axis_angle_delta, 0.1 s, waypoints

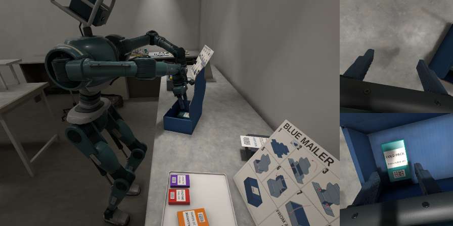R 482 99 86, 22 -3 -97, -18 -98 -1, 64. L 472 303 137, 21 1 -98, 1 -100 0, 80. Base. Camera 586 -865 551, -17 86 -47, 98 18 -4

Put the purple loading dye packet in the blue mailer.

right position: -0.9 -1.3 4.2; rotation: -0.48 0.75 0.45 0.1
left position: 0.0 0.0 0.0; rotation: 0.12 0.99 -0.03 0.3
base: 0.0 0.0 0.0
